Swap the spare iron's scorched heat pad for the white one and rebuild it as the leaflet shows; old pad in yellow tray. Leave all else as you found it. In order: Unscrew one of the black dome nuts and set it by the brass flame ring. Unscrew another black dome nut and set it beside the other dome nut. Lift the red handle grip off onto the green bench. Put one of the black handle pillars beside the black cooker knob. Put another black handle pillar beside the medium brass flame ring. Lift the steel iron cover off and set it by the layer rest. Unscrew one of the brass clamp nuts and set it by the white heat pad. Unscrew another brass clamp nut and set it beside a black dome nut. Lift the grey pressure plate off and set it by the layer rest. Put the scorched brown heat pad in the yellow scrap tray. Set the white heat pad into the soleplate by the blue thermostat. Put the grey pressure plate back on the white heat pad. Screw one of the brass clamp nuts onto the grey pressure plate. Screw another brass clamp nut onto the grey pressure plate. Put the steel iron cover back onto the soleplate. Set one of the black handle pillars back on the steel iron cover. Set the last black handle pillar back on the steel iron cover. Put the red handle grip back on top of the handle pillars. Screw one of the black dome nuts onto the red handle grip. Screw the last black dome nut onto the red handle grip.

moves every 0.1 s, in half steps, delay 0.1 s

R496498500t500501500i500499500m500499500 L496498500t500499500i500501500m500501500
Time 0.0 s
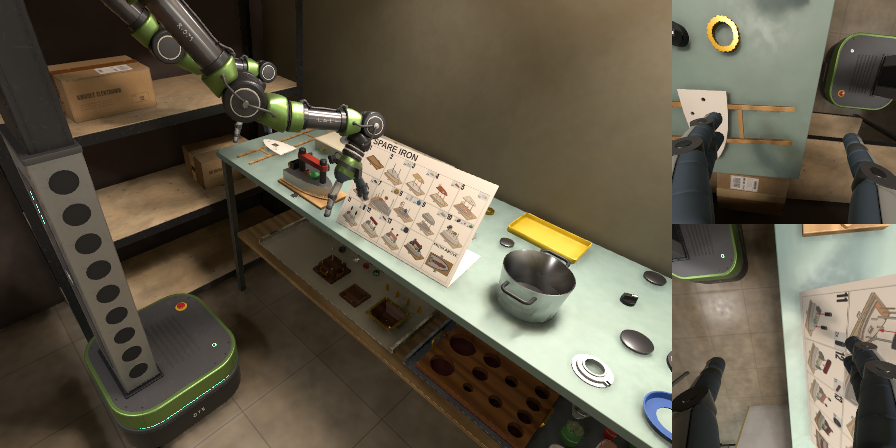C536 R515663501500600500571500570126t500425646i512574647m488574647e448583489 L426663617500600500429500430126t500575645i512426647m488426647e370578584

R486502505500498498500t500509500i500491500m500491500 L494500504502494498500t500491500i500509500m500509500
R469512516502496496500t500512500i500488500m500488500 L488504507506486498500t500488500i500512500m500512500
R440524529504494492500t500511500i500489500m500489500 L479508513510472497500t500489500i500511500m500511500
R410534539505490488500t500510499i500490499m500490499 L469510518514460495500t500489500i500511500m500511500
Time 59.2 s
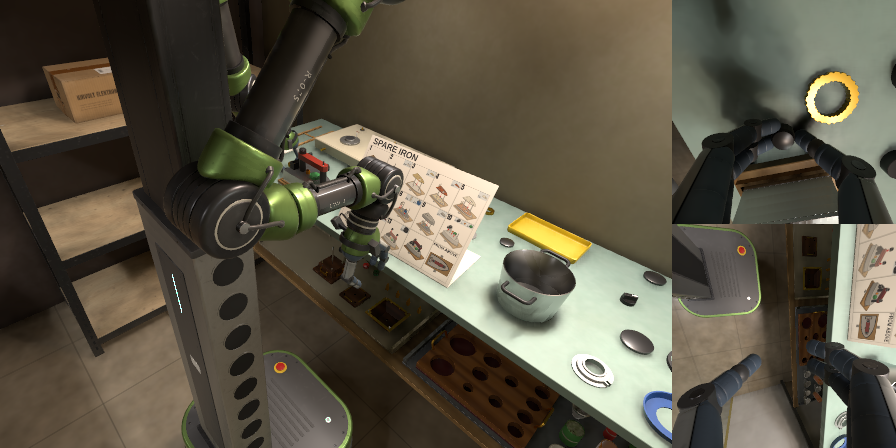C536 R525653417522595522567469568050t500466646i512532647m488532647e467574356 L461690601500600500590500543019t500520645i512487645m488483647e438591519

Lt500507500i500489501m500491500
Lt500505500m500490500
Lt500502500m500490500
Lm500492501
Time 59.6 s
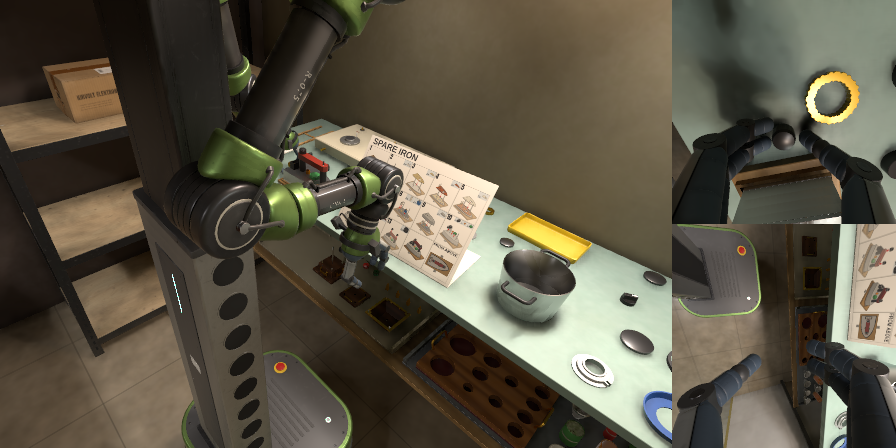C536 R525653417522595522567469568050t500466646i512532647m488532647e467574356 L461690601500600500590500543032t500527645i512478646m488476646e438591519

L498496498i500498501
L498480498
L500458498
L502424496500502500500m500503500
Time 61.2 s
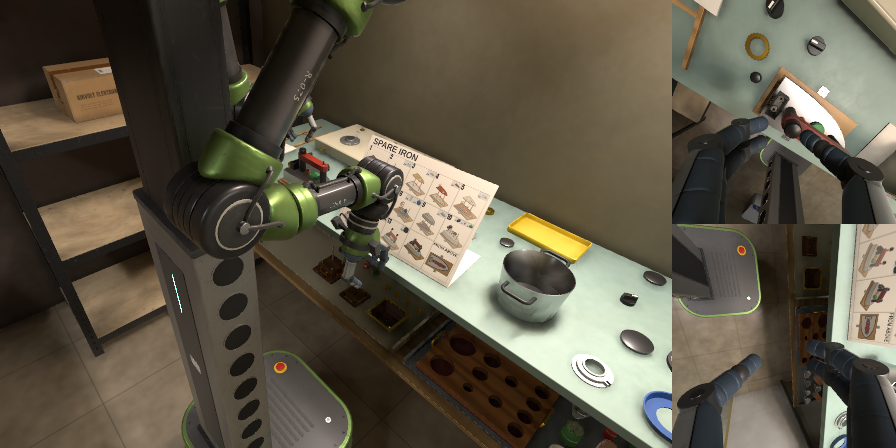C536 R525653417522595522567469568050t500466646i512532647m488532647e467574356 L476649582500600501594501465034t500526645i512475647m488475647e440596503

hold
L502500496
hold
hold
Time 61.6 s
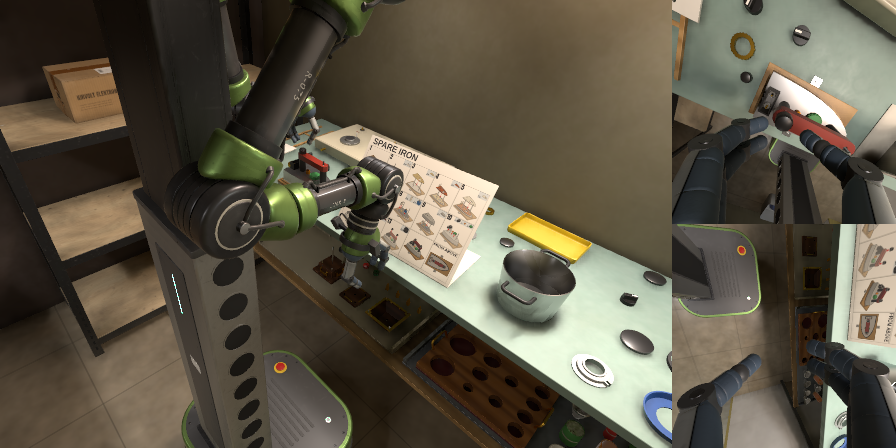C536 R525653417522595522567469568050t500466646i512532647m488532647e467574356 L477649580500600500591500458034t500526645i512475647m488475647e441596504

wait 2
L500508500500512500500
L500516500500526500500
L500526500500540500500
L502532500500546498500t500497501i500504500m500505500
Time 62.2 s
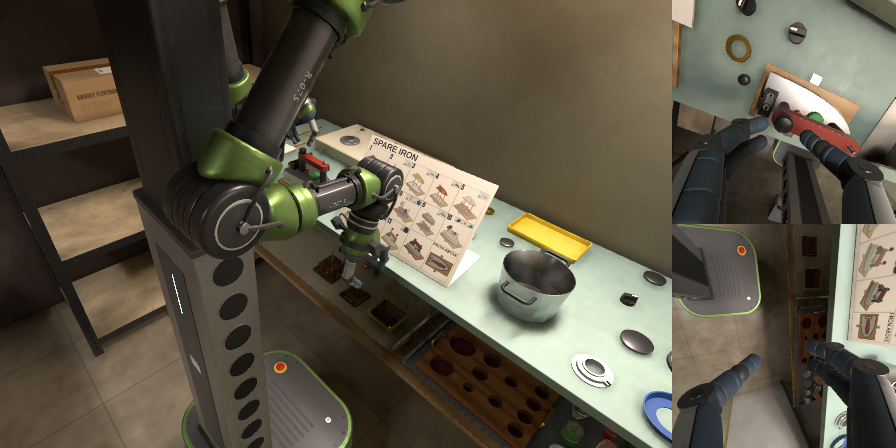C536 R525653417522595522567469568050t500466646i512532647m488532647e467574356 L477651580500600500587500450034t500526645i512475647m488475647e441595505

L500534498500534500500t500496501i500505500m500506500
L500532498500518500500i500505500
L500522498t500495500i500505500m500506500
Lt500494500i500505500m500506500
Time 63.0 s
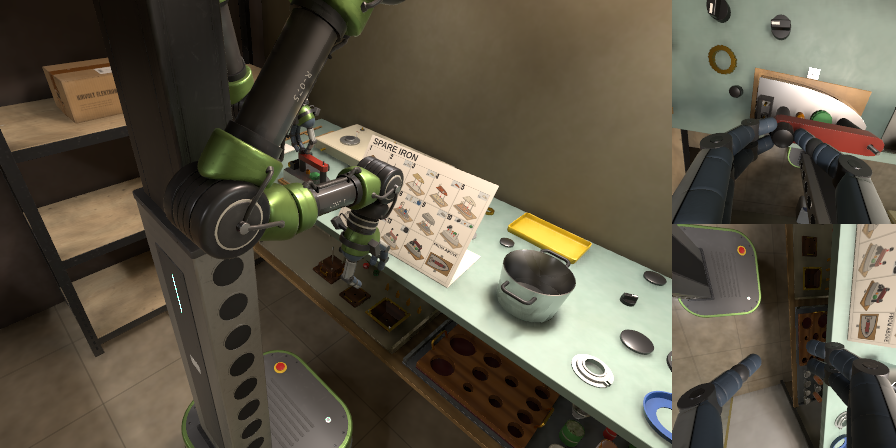C536 R525653417522595522567469568050t500466646i512532647m488532647e467574356 L478658580500600500576500435019t500519646i512485647m488482647e442594509

Lt500495498i500502499m500505498
Lt500491498i500504498m500508498
Lt500488496i500505497m500509497
Lt500489497i500506498
Li500506498m500509497
L498498498500492500500t500488496i500508497m500511496
L498498500500454500500t500484494i500511496m500514495
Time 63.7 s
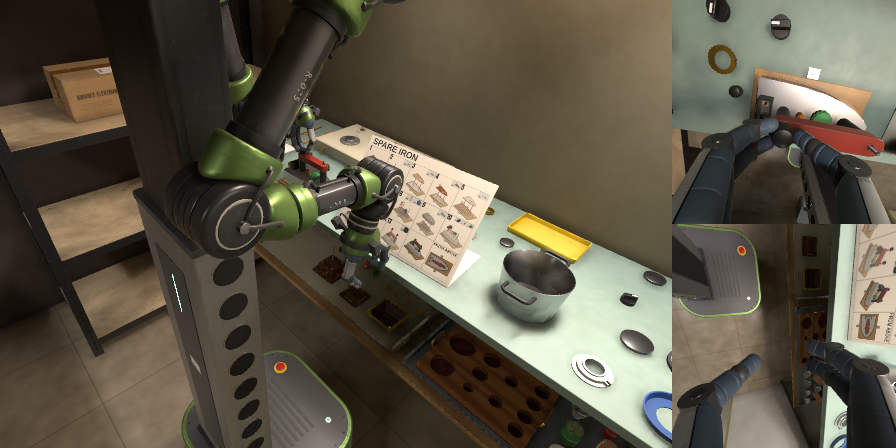C536 R525653417522595522567469568050t500466646i512532647m488532647e467574356 L478658580500600500577500436016t500517646i512485647m488483647e442594508

L498498500500412500500t500483493i500512495m500515494
L500498500500380500500t500482492i500512495m500516494
L500498498502366500500
L500498498502362498500
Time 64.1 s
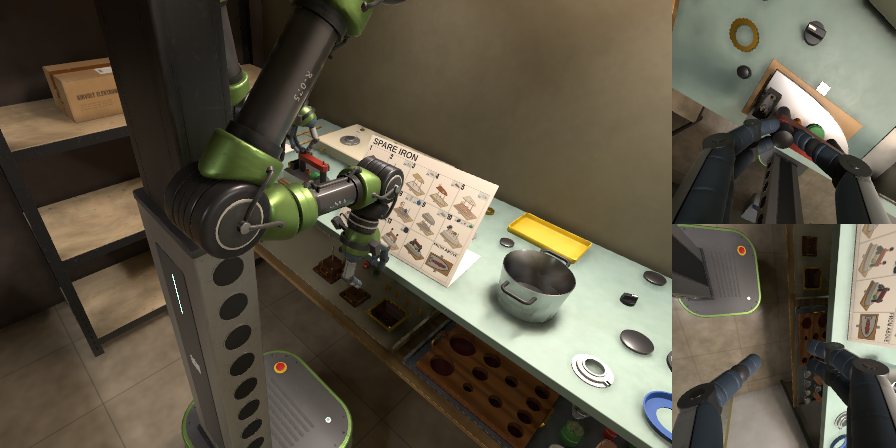C536 R525653417522595522567469568050t500466646i512532647m488532647e467574356 L477658580499600500598501481015t500517645i512487646m488483647e440596502

L500498498502364498500
L500498498502368498500
L500498498502374498500t500485494i500510496m500513495
L502496500504406498500t500494498i500504499m500506499
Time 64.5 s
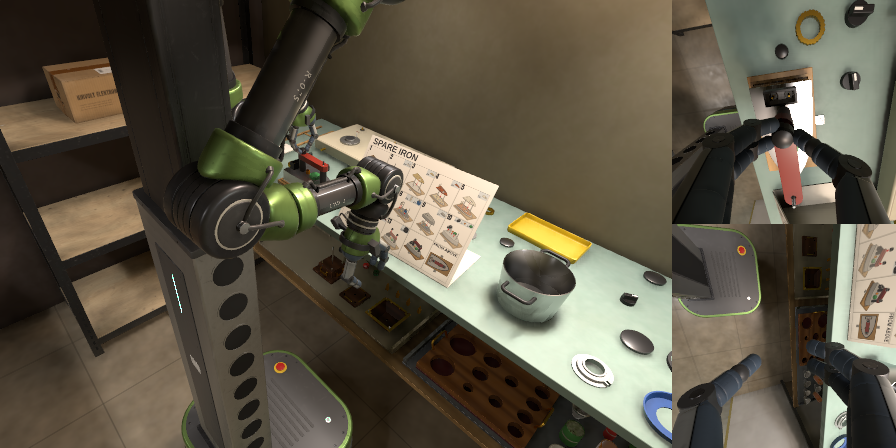C536 R525653417522595522567469568050t500466646i512532647m488532647e467574356 L477658581499600499576501565015t500517645i512486646m488483647e437598488

Lt500501500i500499500m500499500
L504498498502514500500t500502500i500498500m500498500
L502498498500570500500t500503500i500498500m500498500
L502500498500610500500t500503500i500498500m500498500
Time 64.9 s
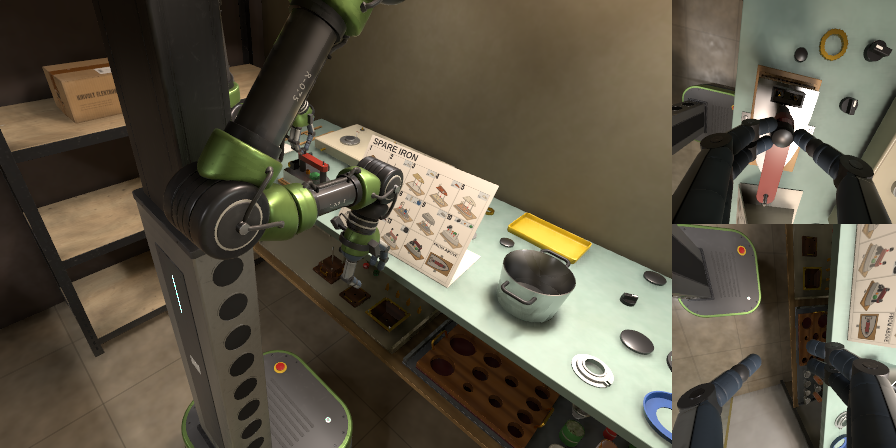C536 R525653417522595522566469568050t500466646i512532647m488532647e467574356 L477658580500600500572501570020t500520646i512483647m488481647e437598487

L502500498500630500500m500498500
L502498500500636498500i500499499
L500496500500638498500t500499500
L500498500500638498500t500499500i500498500
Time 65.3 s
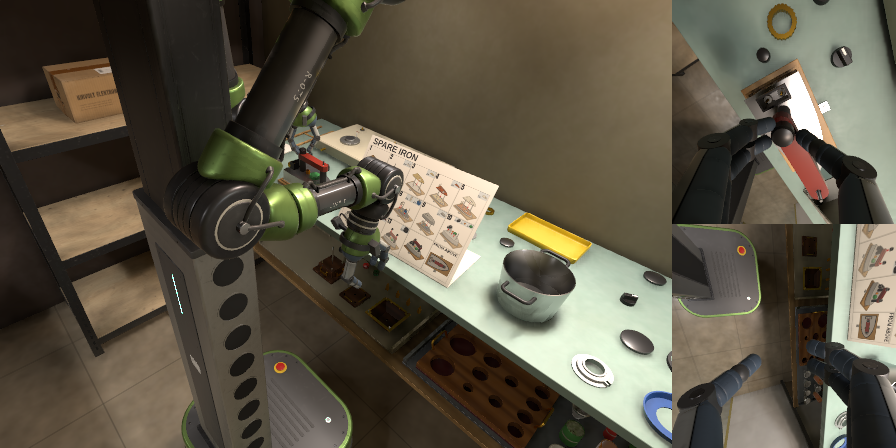C536 R525653417522595522567469568050t500466646i512532647m488532647e467574356 L477658580499600500600501498024t500521646i512482646m488479647e439597497

L500498500500638498500i500500501m500502499
L500498500498610498500t500495500i500504501m500507500
L500496498498564500500
L500498498t500495500i500506500m500505500
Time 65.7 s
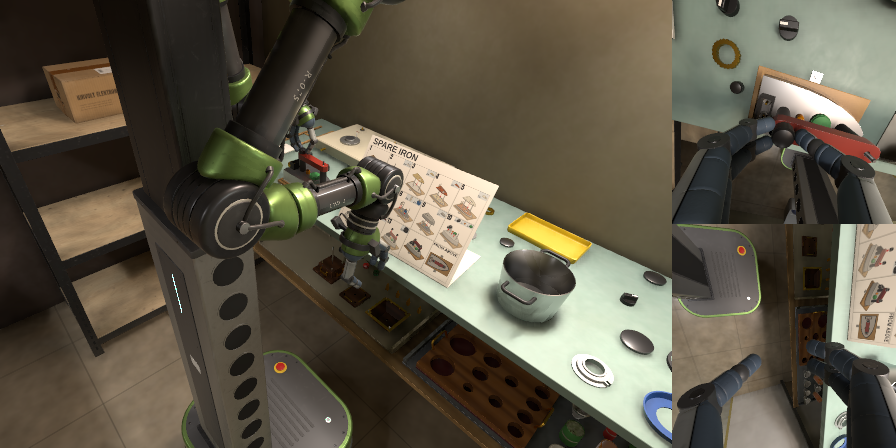C536 R525653417522595522567469568050t500466646i512532647m488532647e467574356 L477658580501600500577500436019t500519646i512484647m488483647e442594508

Lt500500499i500506499m500500499
L498500498500470500500t500495498i500504498m500506498
L498500500500424500500t500489496i500508497m500511496
L500500498500386500500t500485495i500509497m500513496
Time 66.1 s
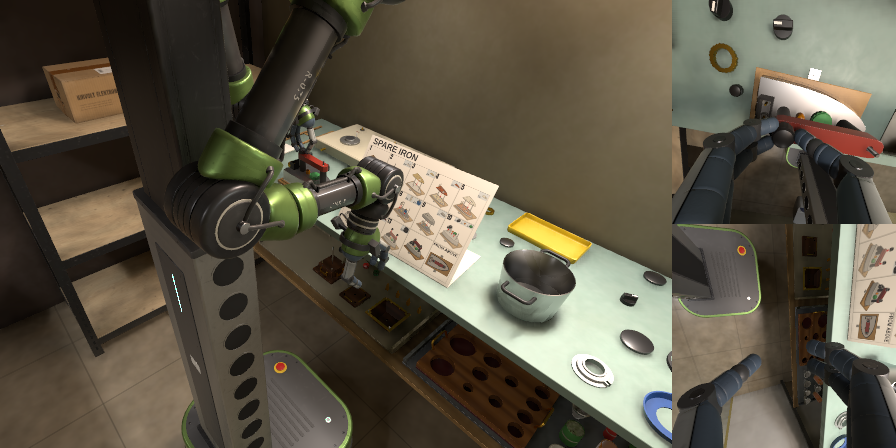C536 R525653417522595522567469568050t500466646i512532647m488532647e467574356 L477658580500600500585500447017t500518646i512486646m488483647e441595506

L500498498500368500500t500484494i500509496m500513495
L500498498500364500500t500483493i500510496m500514495
L500498498502364500500t500482492i500512495m500516494
L500498498502366498500
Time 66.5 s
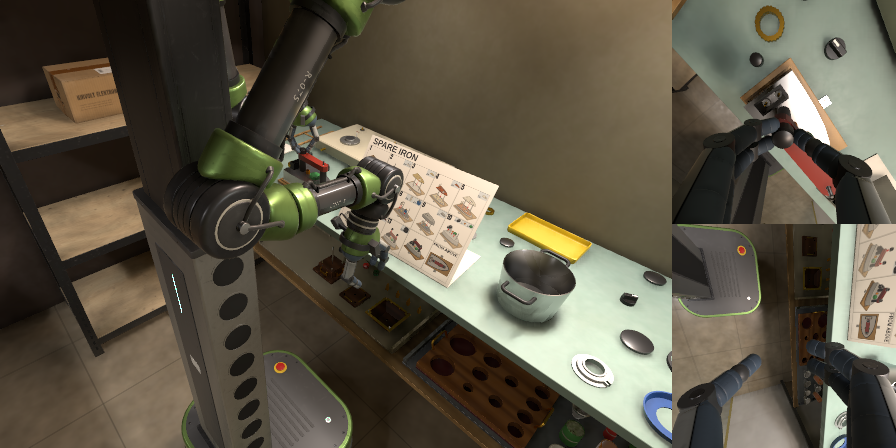C536 R525653417522595522567469568050t500466646i512532647m488532647e467574356 L477658581499600499597501524015t500517645i512487646m488483647e438598494

L500498498502370498500t500483493
L502496500504392498500t500490497i500506498m500509497
L502496500504432498500t500499500i500501500m500501500
L504498500502488500500t500502500i500499500m500499500
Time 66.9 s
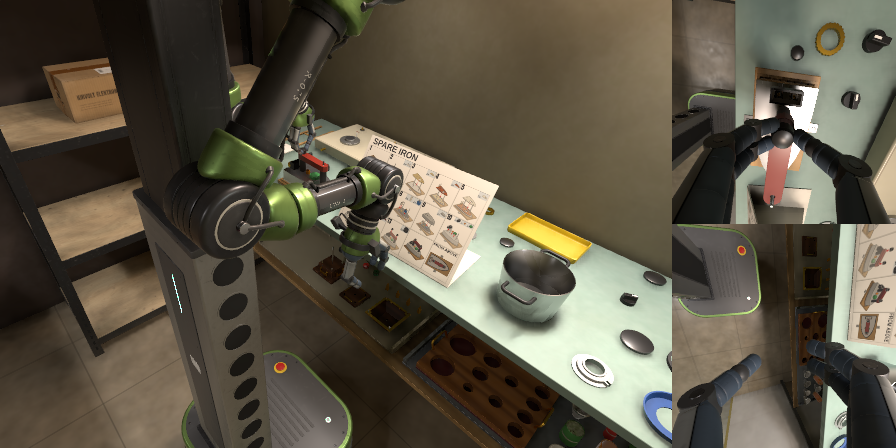C536 R525653417522595522566469568050t500466646i512532647m488532647e467574356 L477658581500600500562500578016t500517645i512486647m488482647e437598486

L502498498500550500500t500503500i500498500m500498500
L502500498500596500500t500503499i500497499m500497499
L502500498502624500500
L502498500502634498500t500501500m500498500
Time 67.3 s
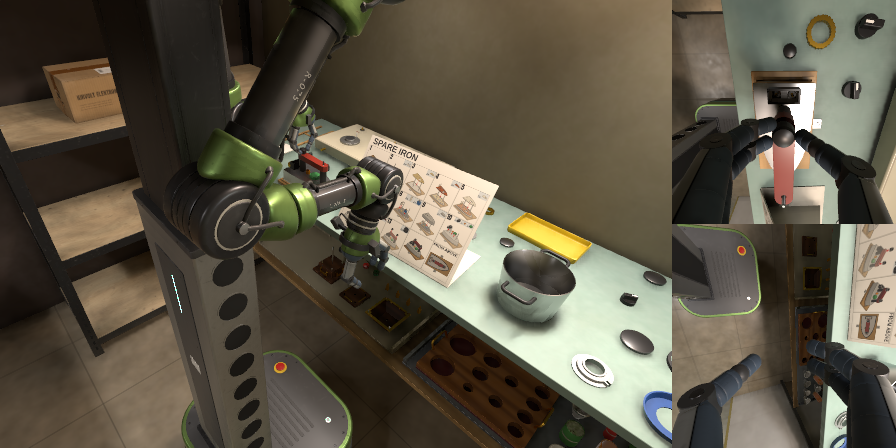C536 R525653417522595522567469568050t500466646i512532647m488532647e467574356 L477658580499600500589501545023t500521645i512483646m488480647e437598490

L502498500500638498500
L500496500500638498500t500499500i500498500
L500498500500638500500t500499500
L500498498498624500500t500495500i500504500m500506499
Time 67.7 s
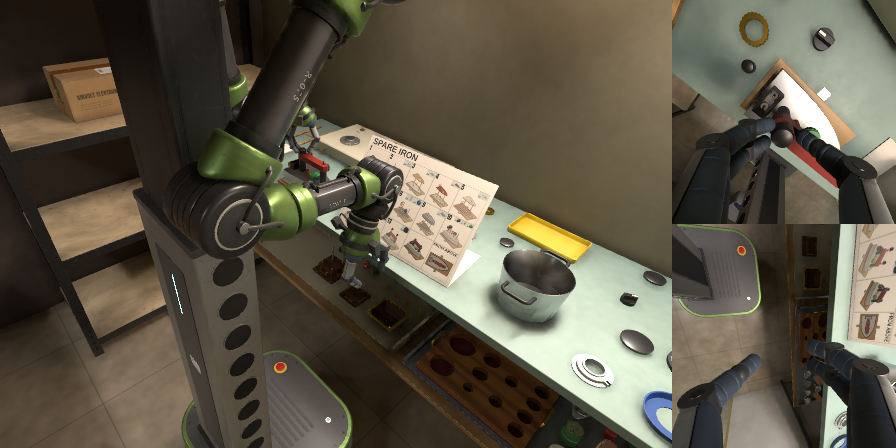C536 R525653417522595522567469568050t500466646i512532647m488532647e467574356 L477658580500600501594500465024t500521645i512481646m488479647e440596502

L500498498498582500500i500504500
Lt500496500m500506499
Lt500501500i500504500m500501500
L498498498500486500500i500504501
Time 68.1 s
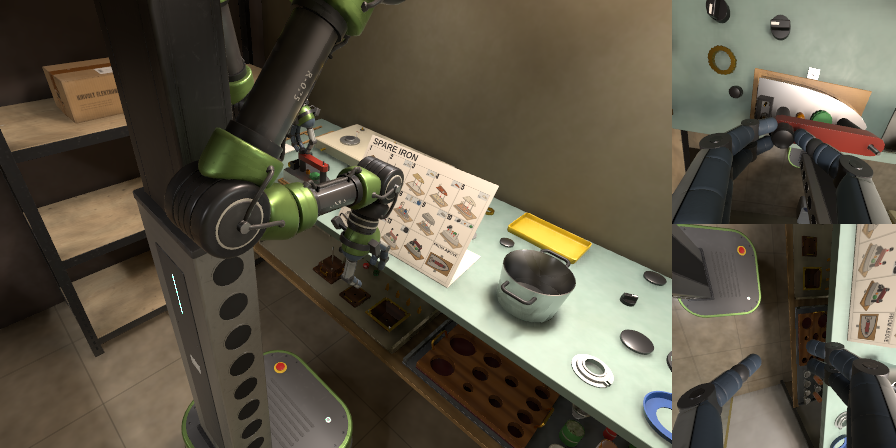C536 R525653417522595522567469568050t500466646i512532647m488532647e467574356 L478658580500600500575500434018t500519646i512484646m488482647e442594508

L498500498500444500500t500498499i500499500m500501499
L500500498500402500500t500490497i500504498m500507498
L500498500500374500500t500484494i500508496m500511496
L500496500500366500500t500482492i500511495m500514495
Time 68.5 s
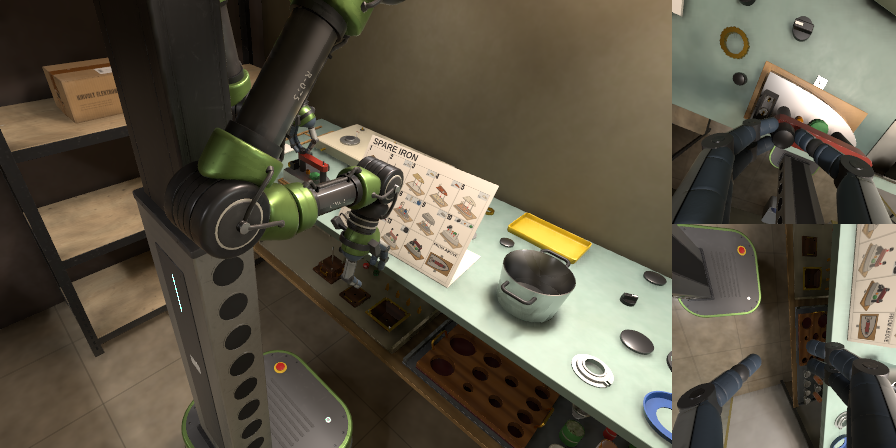C536 R525653417522595522567469568050t500466646i512532647m488532647e467574356 L477658580500600500594500466016t500518645i512486646m488483646e441596504

L500496500502364500500t500483493
L500496500502364500500
L500496500502368498500i500511496
L500496500504380498500
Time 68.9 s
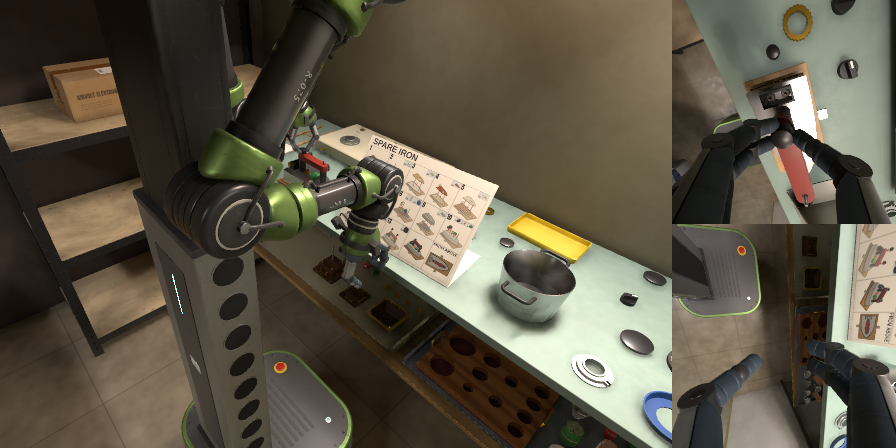C536 R525653417522595522567469568050t500466646i512532647m488532647e467574356 L477658580499600499584501554014t500516645i512486646m488484646e437598489

L500496500504418498500
L502496500504458500500
L502496500502486500500
hold
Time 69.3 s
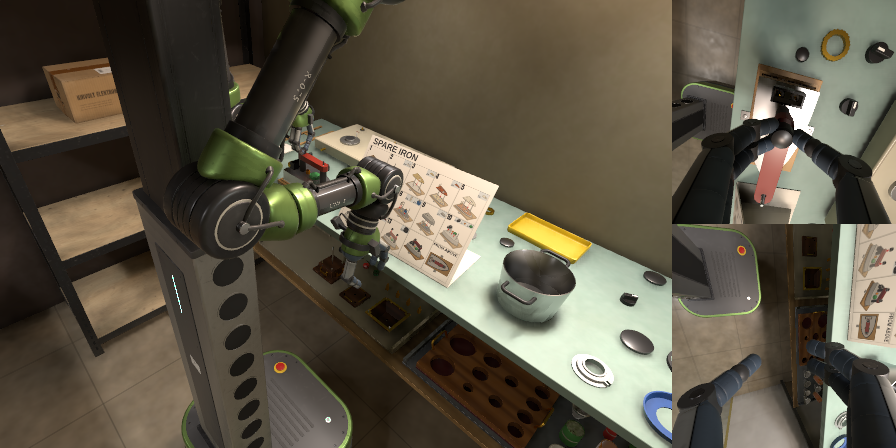C536 R525653417522595522566469568050t500466646i512532647m488532647e467574356 L477658581500600500559500580014t500516644i512486646m488484646e436598486

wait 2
Lt500492497i500506498m500507498
L500496500502506500500t500501500i500501500m500501500
L500496498500542500500t500502500i500499500m500499500
L500496498500582500500t500503500i500498500m500498500
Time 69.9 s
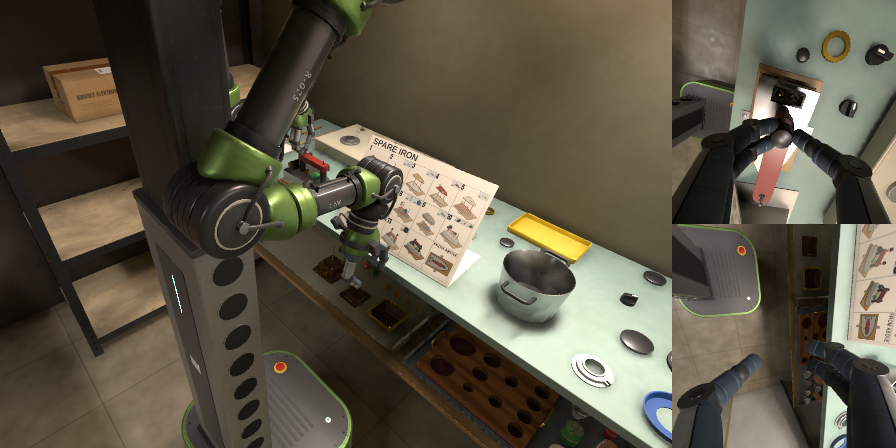C536 R525653417522595522566469568050t500466646i512532647m488532647e467574356 L477658581500600500561500579017t500517645i512485646m488483647e437598486

L502498498500616500500i500498500
L502498500502630500500m500498500
L502498500500636498500
L500498500500638498500i500500499
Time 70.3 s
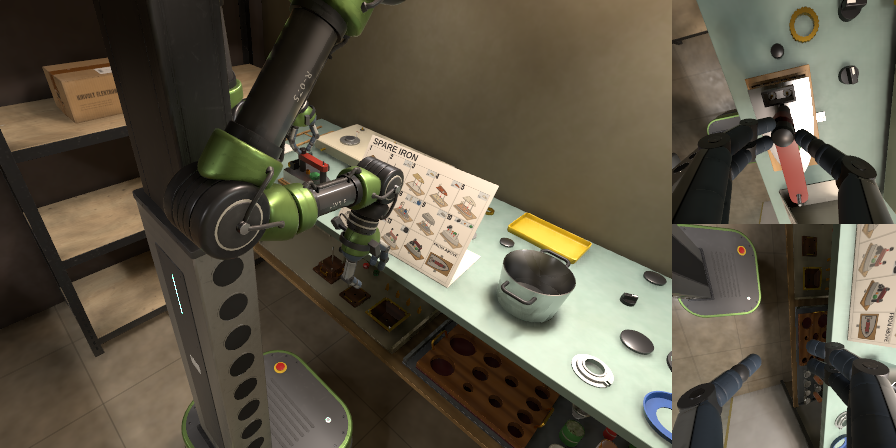C536 R525653417522595522567469568050t500466646i512532647m488532647e467574356 L477658580499600500594501534021t500520645i512482647m488481647e438598491

L500498500500638498500t500499500
L500498498500636500500t500499501i500502500m500503500
L500498498498600500500t500501501i500503501m500505500
L500498498498556500500m500505500
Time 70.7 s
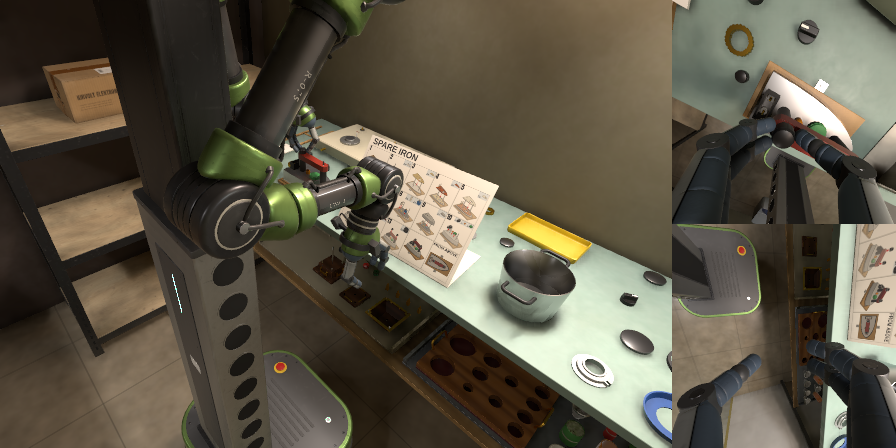C536 R525653417522595522567469568050t500466646i512532647m488532647e467574356 L477658580500600501584501446021t500520645i512483646m488481647e442595507

L498498498498518500500i500504500m500501500
L498498498500500500500i500505500
L500500498500462500500i500506500
L500500498500416500500t500495499i500503499m500505499
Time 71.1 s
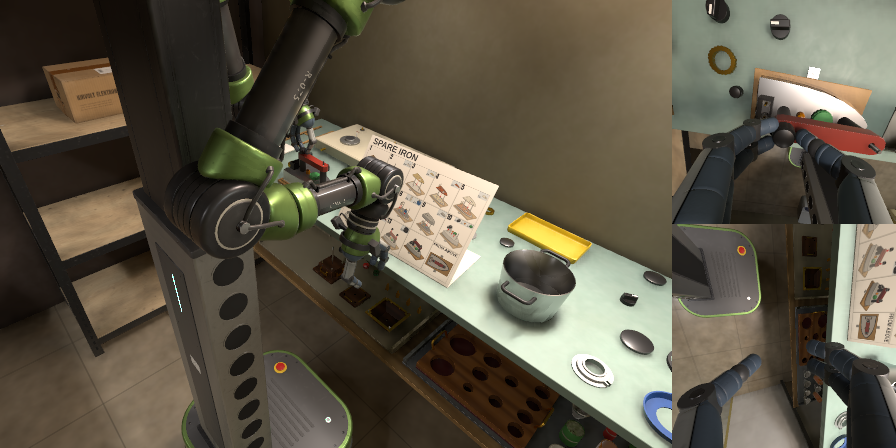C536 R525653417522595522566469568050t500466646i512532647m488532647e467574356 L477658580500600500576500435019t500521646i512486647m488483647e442595508

L500500498500382500500t500490496i500506497m500508497
L500498498500366500500t500485495i500508496m500512496
L500498498500362500500t500486495i500509496
L500498498502362498500m500512496
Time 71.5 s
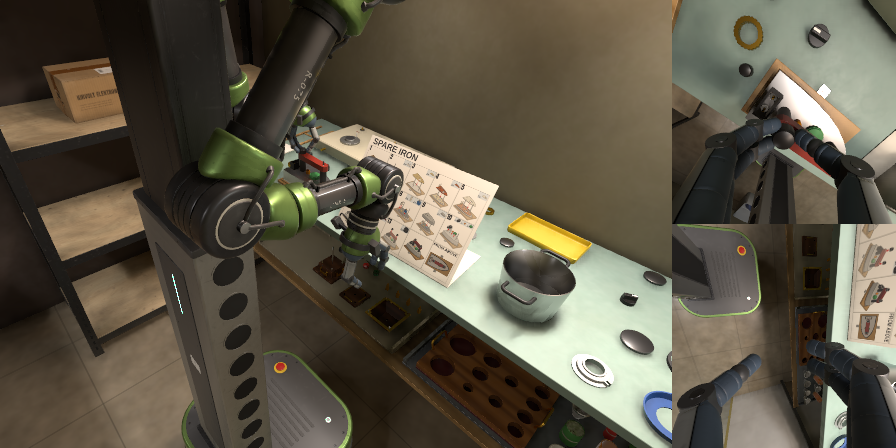C536 R525653417522595522567469568050t500466646i512532647m488532647e467574356 L477658581499600500600501497015t500518645i512488646m488484647e439597496

L500496498502366498500t500487495
L500496498502370498500t500488495
L502496500504398498500t500494498i500504498m500505498
L504496500504440498500t500501500i500499500m500499500
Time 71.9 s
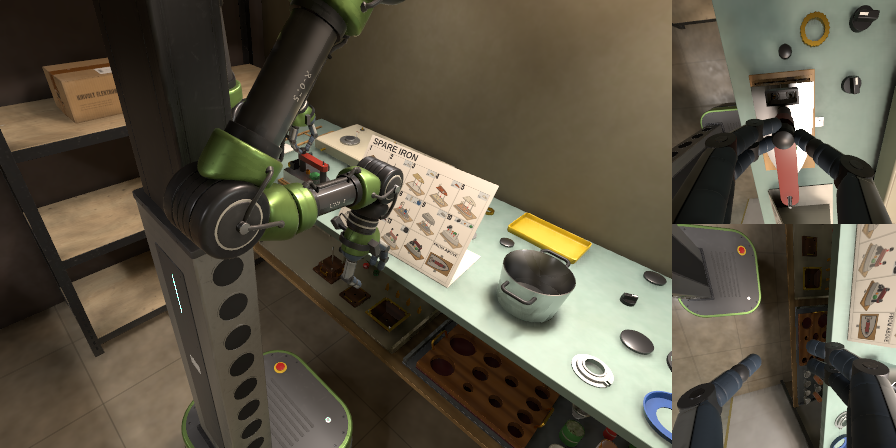C536 R525653417522595522567469568050t500466646i512532647m488532647e467574356 L477658580499600499572501569015t500518645i512488646m488484647e437598487

L504496500502502500500t500502500i500498500m500498500
L502498498500560500500t500503500i500498500m500498500
L502498498500602500500t500503500i500498500m500498500
L502498498502624498500
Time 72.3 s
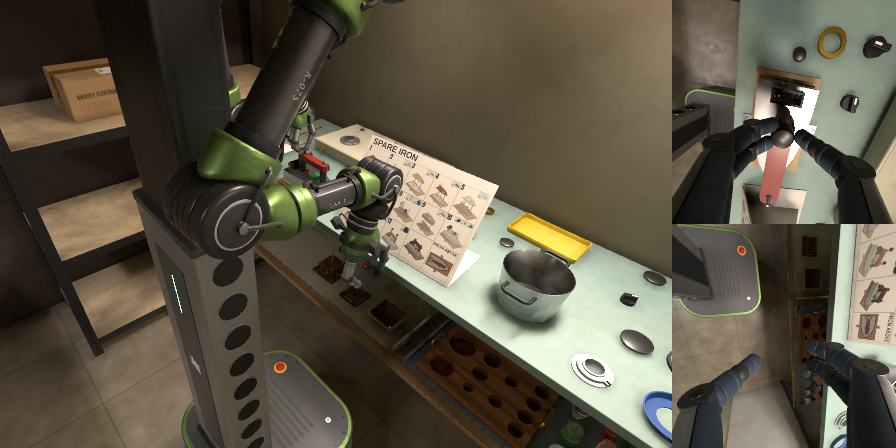C536 R525653417522595522566469568050t500466646i512532647m488532647e467574356 L477658580499600499576501565020t500521645i512485647m488482647e437598488

L502498500502634498500
L502498500500638498500t500499500i500500499
L502498500500640498500t500498500
L500498500498638500500i500501499
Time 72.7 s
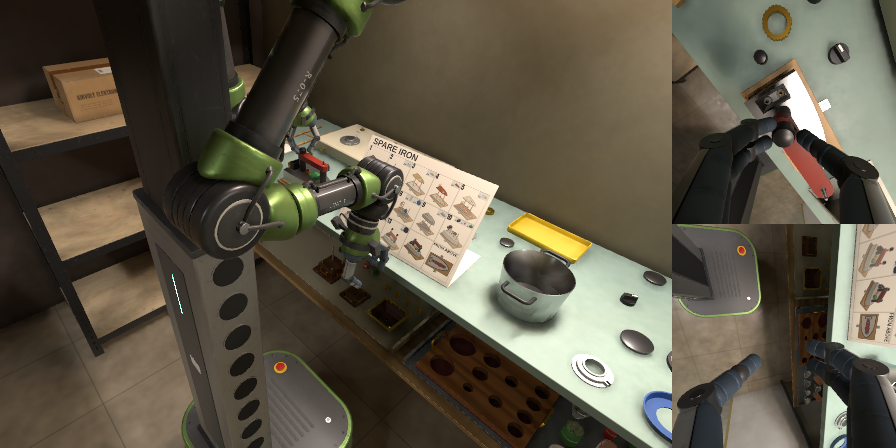C536 R525653417522595522567469568050t500466646i512532647m488532647e467574356 L477658580500600501600501491023t500522645i512484646m488480647e440597500

L500498498498616500500t500496500i500504500m500506499
L500498498498572500500t500501501m500506500
Lt500501500
Lt500498500i500501500m500501500
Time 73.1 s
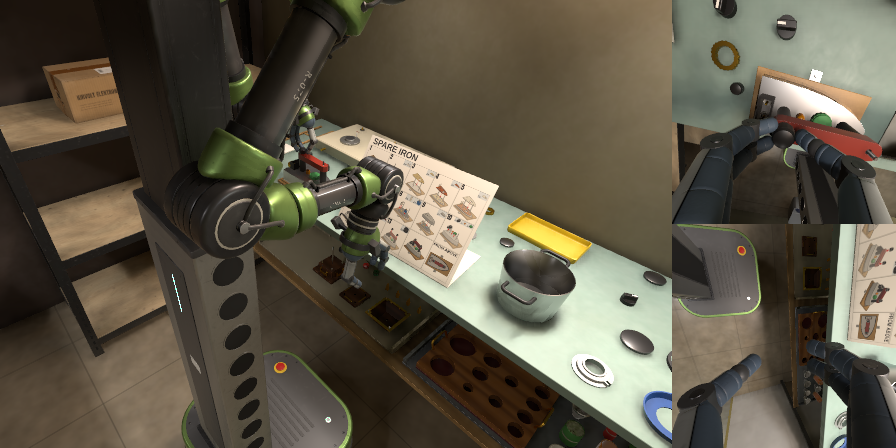C536 R525653417522595522567469568050t500466646i512532647m488532647e467574356 L477658580500600500576500435019t500520646i512486647m488483647e442594508

L500498498500480500500t500492497i500504498m500505497
L500500498500436500500t500487496i500508497m500508496
L500500500500394500500m500509496
L500498500500370500500t500489496i500508497m500509497
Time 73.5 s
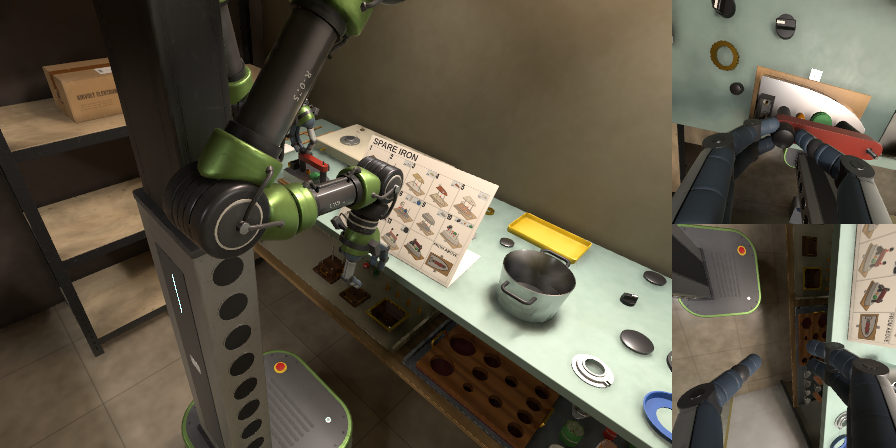C536 R525653417522595522567469568050t500466646i512532647m488532647e467574356 L477658580500600500583500444016t500519645i512487646m488484646e441595507

L500498500500364500500t500488496i500509497m500510497
L500498500502364500500
L500498500502366500500t500488495i500509496m500511496
L500498500502370498500
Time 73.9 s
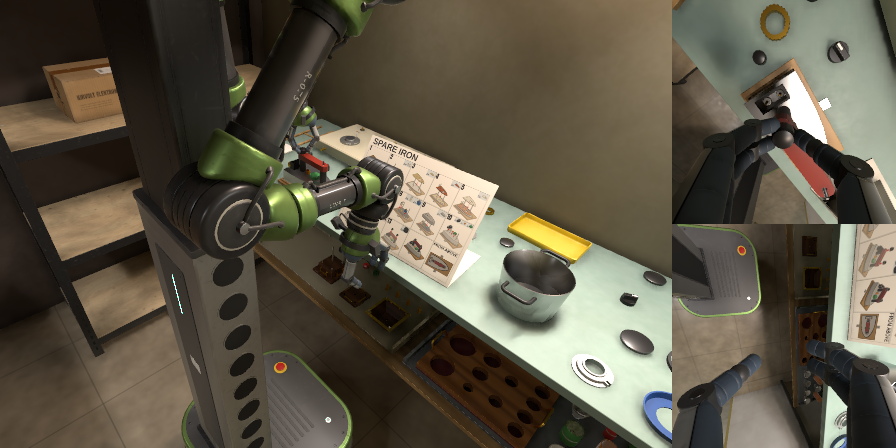C536 R525653417522595522567469568050t500466646i512532647m488532647e467574356 L477658580499600499598501520015t500518645i512487646m488484646e438597494

L502498500502386498500t500492498i500506498m500507498
L502498500504424498500t500498500i500501500m500502500
L502498500502476498500t500501500i500499500m500499500
L502498498500538500500t500503500i500498500m500498500
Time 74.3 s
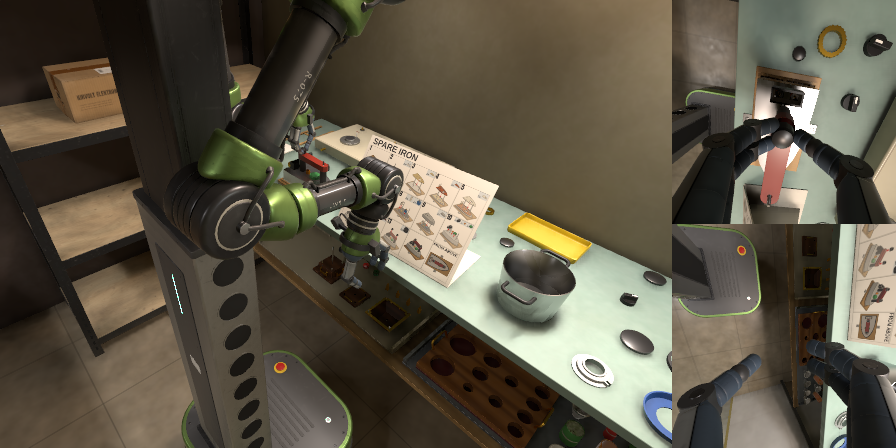C536 R525653417522595522566469568050t500466646i512532647m488532647e467574356 L477658580500600500561500579016t500518645i512486647m488483647e436598486

L502500498500588500500t500503500
L502500498500620500500
L502500500500632498500m500499500
L502498500500636498500
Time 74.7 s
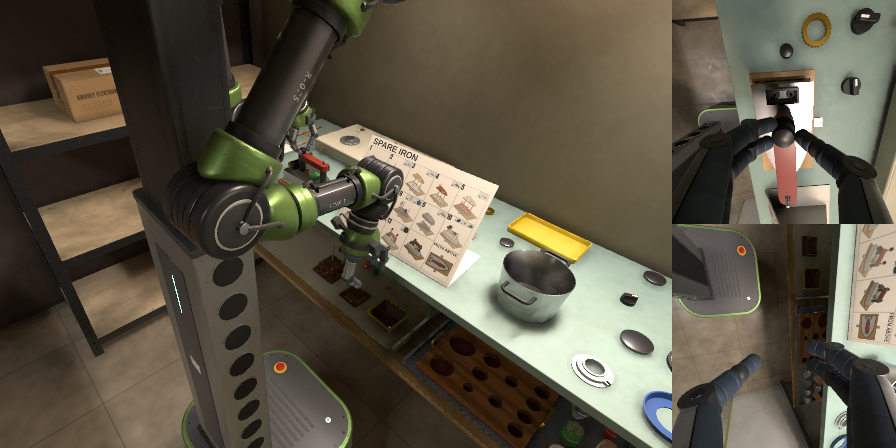C536 R525653417522595522567469568050t500466646i512532647m488532647e467574356 L477658580499600500592501540021t500521645i512483647m488482647e438598492

L500498500500638498500
L500498500500638500500t500499499
L500498498498632500500t500497501i500504500m500505500
L500496498498592500500t500496501i500505500m500506500
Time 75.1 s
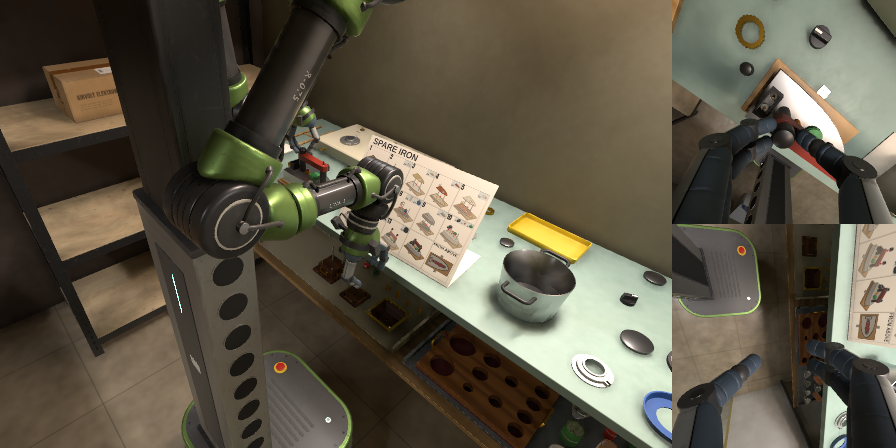C536 R525653417522595522567469568050t500466646i512532647m488532647e467574356 L477658580500600501591501459021t500521645i512484646m488481647e441595505

Lt500502501
Lt500498499i500502499m500502499
L500498498500494500500t500492496i500505497m500506497
L500500498500454500500t500486495i500509496m500510496
